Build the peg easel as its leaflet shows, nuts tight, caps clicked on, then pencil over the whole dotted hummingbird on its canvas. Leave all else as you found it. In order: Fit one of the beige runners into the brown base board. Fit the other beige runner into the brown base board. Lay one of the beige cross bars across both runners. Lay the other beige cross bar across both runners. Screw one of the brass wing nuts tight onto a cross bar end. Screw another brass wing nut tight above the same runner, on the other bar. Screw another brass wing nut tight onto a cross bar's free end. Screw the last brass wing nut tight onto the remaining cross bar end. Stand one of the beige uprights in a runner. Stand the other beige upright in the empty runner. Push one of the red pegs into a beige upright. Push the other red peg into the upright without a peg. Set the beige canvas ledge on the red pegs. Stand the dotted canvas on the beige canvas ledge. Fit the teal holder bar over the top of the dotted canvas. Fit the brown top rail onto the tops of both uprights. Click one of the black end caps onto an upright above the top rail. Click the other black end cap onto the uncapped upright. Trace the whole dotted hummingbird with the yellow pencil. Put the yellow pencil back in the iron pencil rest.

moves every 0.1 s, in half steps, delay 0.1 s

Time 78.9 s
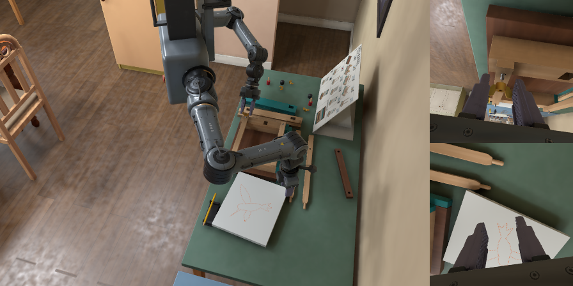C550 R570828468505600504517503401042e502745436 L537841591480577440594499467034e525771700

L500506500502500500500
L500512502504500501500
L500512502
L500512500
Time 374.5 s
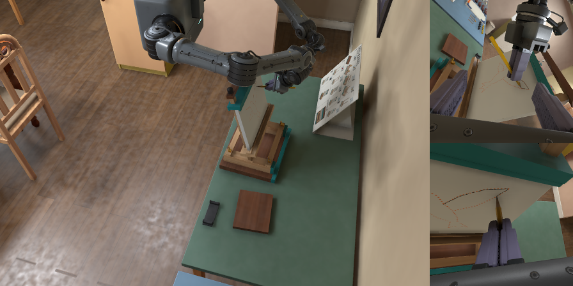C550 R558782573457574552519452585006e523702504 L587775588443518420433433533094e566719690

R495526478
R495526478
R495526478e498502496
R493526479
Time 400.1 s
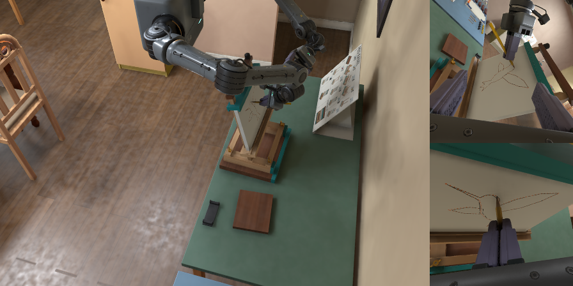C550 R550784550458575551519452586006e513699491 L587775588443518420433433533094e566719690

R518496495
R521494493
R515494494
hold
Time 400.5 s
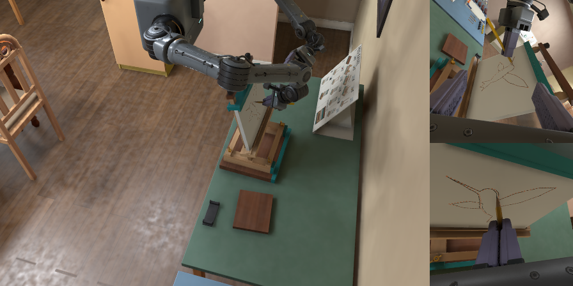C550 R553783549457574551519452586006e516698493 L587775588443518420433433533094e566719690

hold
hold
R498506496
R496510489
R493518479
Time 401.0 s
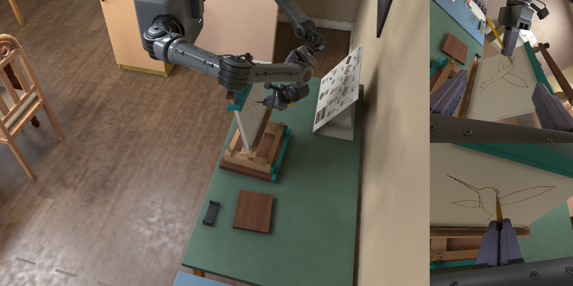C550 R553783549457574551519452586006e516698494 L587775588443518420433433533094e566719690

R492526473
R490530469e494502494
R488532466e493504492
R489532463
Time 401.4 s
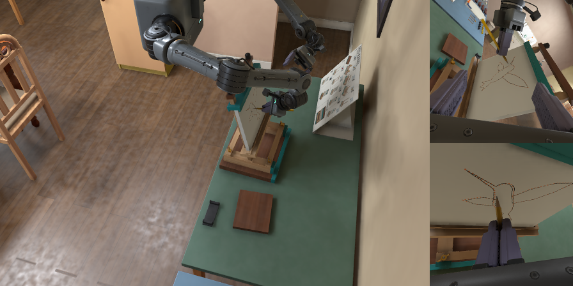C550 R551788543457574551519452586006e515700492 L587775588443518420433433533094e566719690

R488532466
R488526474
R490518482
R491510491
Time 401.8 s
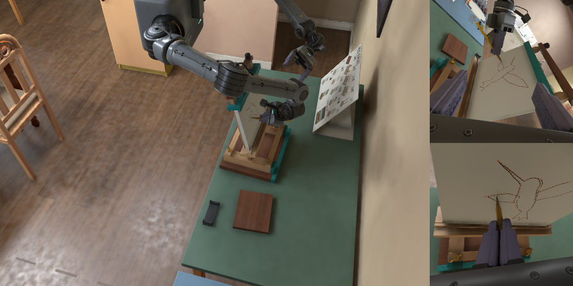C550 R549795536457574551519452585006e513702491 L587775588443518420433433533094e566719690

R493504499
R495502503
R495502503
hold
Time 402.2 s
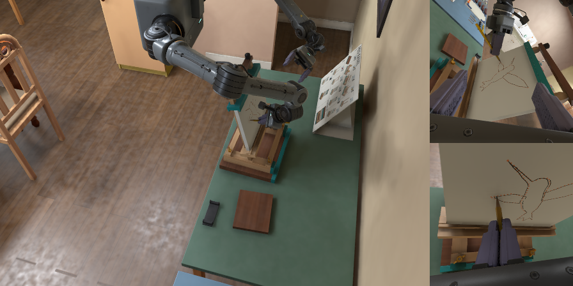C550 R548796535457575551519452586006e512703489 L587775588443518420433433533094e566719690

hold
R494504497
R493508492
R492510489
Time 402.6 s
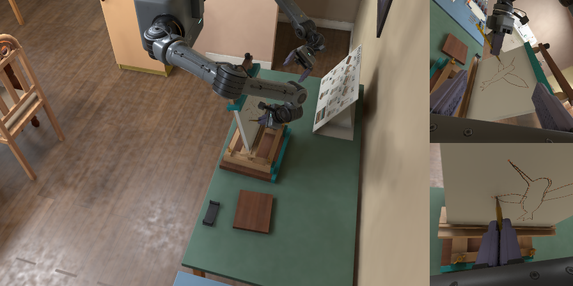C550 R547796535458575551519452585006e512703489 L587775588443518420433433533094e566719690

R492508489
hold
R496504500
R498504508
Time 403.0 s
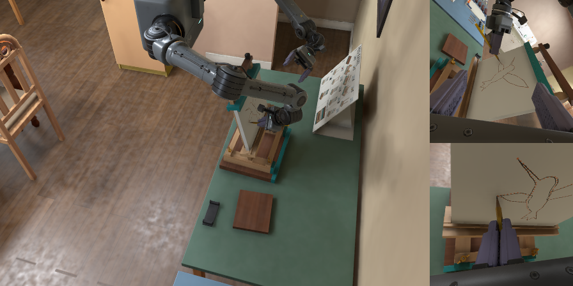C550 R547797533458575552519452585006e512703489 L587775588443518420433433533094e566719690

R501506513
R502506517
R502504517
hold
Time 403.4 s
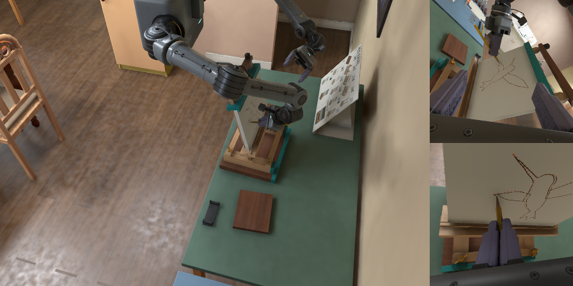C550 R548798535457575551519452586006e513704490 L587775588443518420433433533094e566719690

hold
R503500501
R508498498
R517496493
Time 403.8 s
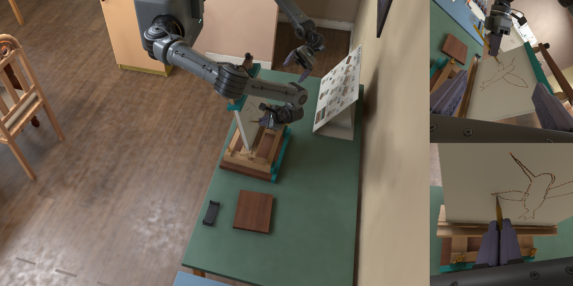C550 R548798535457574551519452586006e513704491 L587775588443518420433433533094e566719690

R522492490
R515494494
hold
hold
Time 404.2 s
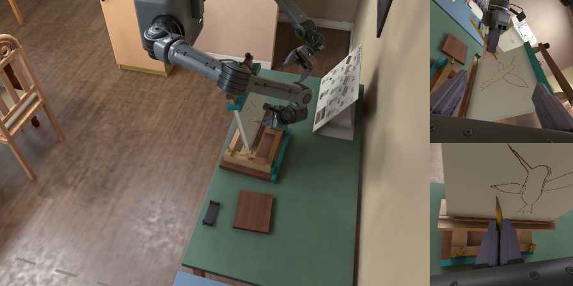C550 R552797534457574551519452586006e516703493 L587775588443518420433433533094e566719690

hold
R494474489
R484450475497496499500
R466452450490482494500
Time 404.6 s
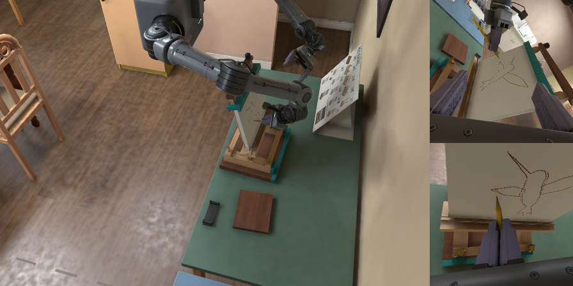C550 R551793532457575551518452586006e515702492 L587775588443518420433433533094e566719690

R448472430482470492500e476438486
R441496421477462492500
R438516416476456493500
R436532416477456495500
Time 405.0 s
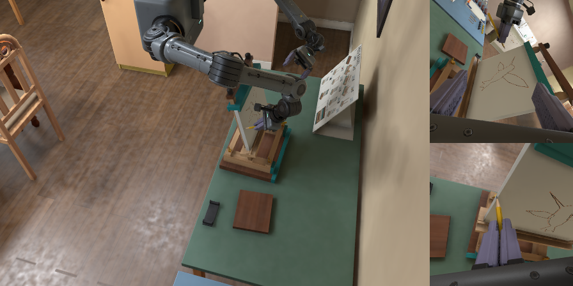C550 R539789517453583529495464593006e510691488 L587775588443518420433433533094e566720690

R437542418480460497500
R439548422483462498500e490498490
R440552423483462498500e489502488
R442556427483464498500e486520483
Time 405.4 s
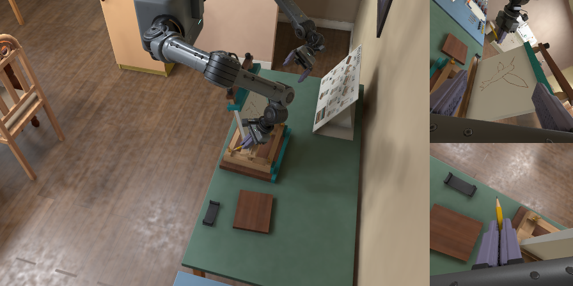C550 R527797501450586505469476592006e507688486 L587775588443518420433433533094e566719690

R442560431486466499500e476540472
R446562434486468499500e473550471
R446564434486468499500e476546477
R448566438487466501500e473554476
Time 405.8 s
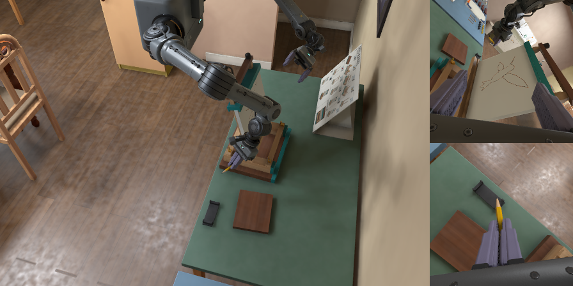C550 R513812484453586480443488581006e502696481 L587775588443518420433433533094e566719690

R451568440487466501500e466564475 Le500498500
R452572442487468501500e463570479
R451574445487468501500e466566484
R456578449487466501500e467570490
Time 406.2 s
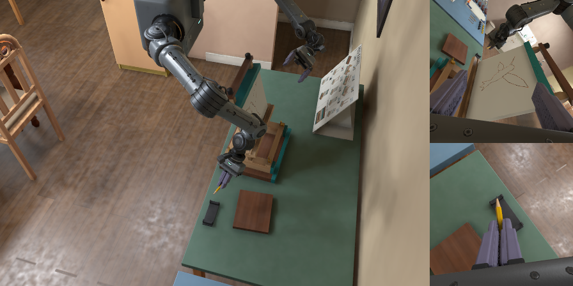C550 R502827470459582461424494565006e495709476 L587775588443518420433433533094e566719690

R459582454485464501500e463580495
R461584458483464502500e465584503
R465586465483464502500e469584510
R475574475483468502500e475576516
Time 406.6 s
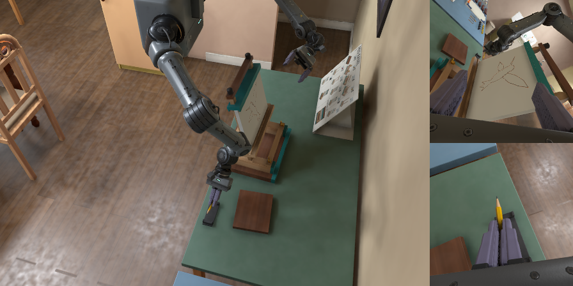C550 R493845460471576442410498543006e488726475 L587775588443518420433433533094e566719690

R485558485488476502500e479562516
R494532494494486501500e487534509
hold
R502500499
